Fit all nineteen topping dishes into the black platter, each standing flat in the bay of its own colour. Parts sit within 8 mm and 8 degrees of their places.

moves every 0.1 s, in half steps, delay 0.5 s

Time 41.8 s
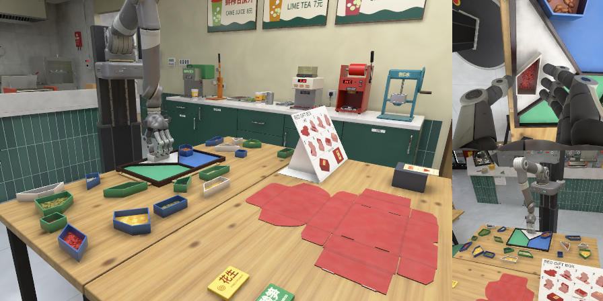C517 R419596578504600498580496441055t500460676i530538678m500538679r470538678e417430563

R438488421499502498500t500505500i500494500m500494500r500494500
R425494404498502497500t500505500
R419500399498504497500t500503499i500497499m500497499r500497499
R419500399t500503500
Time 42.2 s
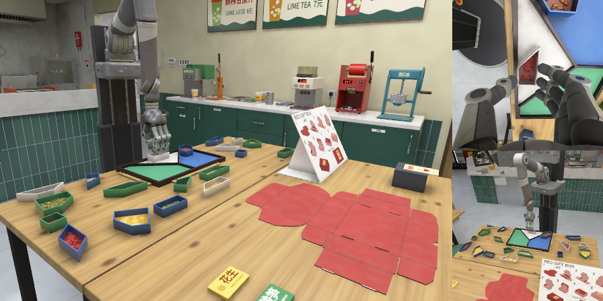C517 R416590573504600497580495441031t500471676i530525679m500525679r470525679e412423563

R420500400499502498500
R420500400498504497500
R419500399498504497500
R420500397498504497500
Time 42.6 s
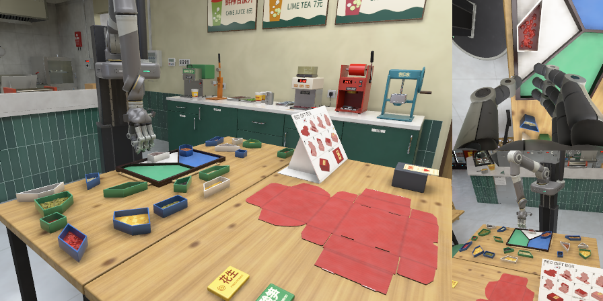C517 R401589554506600495579493439019t500478676i530519678m500519678r470519678e392421555

R421498399
R421498399496502498500
R420500397496504498500e427528493
R419500399498504497500e435532494
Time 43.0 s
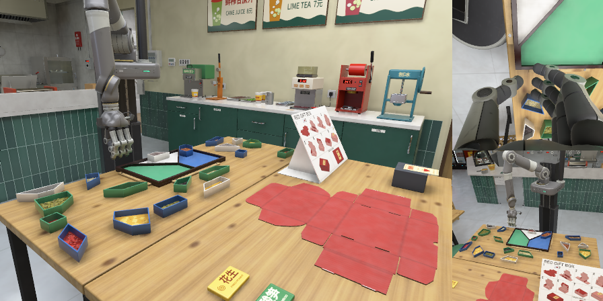C517 R383589532507600494578491438016t500479676i530518678m500518678r470519678e370422550

R421502399498502497500
R423506401496502498500
R428512411496504498500
R441516425
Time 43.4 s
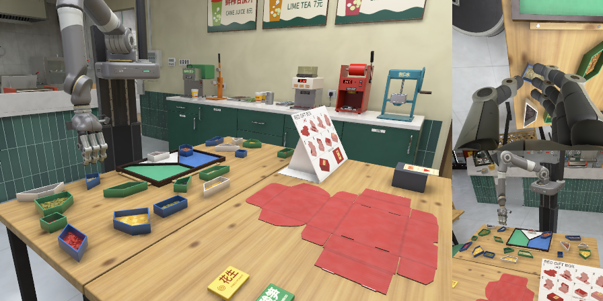C517 R368589512509599493576489437016t500479676i530518678m500519678r470519678e356426549

R458520444496502498500
R472522463
R485514484
hold
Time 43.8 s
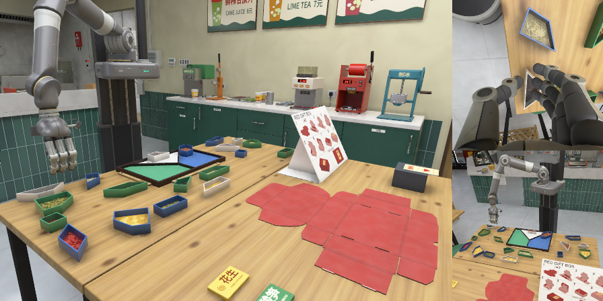C517 R348590488511599491575486435016t500479676i530518678m500519678r470519678e340438546

hold
R501500502
hold
hold
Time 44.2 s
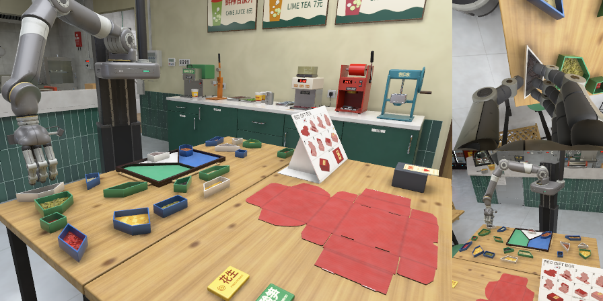C517 R342594479512599490574485434016t500479676i530518678m500519678r470519678e336446545

hold
R502510499
R503520498
R503528498
